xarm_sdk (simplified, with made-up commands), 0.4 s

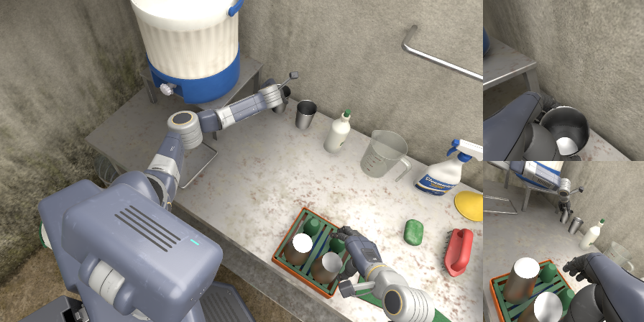R 444 -108 187, -10 22 -97, 56 82 13, 92, tips 15 -6 124, 21 101 125, 4 102 125, -13 99 122, -27 99 105. L 733 490 84, 57 -7 -82, -12 -99 0, 64, tips 15 -9 124, 21 -88 125, 4 -88 125, -13 -84 122, -27 -85 109. Base. Camera 107 -138 1009, 30 42 -85, 83 -56 1
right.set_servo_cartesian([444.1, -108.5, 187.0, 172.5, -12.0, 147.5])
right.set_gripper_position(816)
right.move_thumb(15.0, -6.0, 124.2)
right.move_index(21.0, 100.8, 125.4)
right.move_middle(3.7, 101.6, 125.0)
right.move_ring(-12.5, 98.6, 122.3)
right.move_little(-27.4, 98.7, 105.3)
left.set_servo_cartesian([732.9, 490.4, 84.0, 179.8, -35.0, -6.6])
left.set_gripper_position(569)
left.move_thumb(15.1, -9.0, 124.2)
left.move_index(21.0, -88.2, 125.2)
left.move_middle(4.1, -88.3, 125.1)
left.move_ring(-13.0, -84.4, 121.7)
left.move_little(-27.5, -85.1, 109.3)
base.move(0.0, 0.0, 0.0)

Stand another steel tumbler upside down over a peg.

right.set_servo_cartesian([460.2, -103.0, 218.0, 158.9, -41.0, 141.3])
right.set_gripper_position(846)
right.move_thumb(15.0, -8.8, 123.6)
right.move_index(21.0, 101.9, 125.5)
right.move_middle(3.8, 103.0, 124.6)
right.move_ring(-12.5, 102.8, 121.8)
right.move_little(-27.9, 102.1, 103.5)
left.set_servo_cartesian([718.0, 478.2, 125.9, 178.2, -36.4, -7.6])
left.set_gripper_position(428)
left.move_thumb(17.2, -41.3, 118.4)
left.move_index(20.0, -68.2, 124.2)
left.move_middle(4.1, -77.3, 124.1)
left.move_ring(-12.0, -79.4, 121.7)
left.move_little(-27.5, -84.1, 109.3)
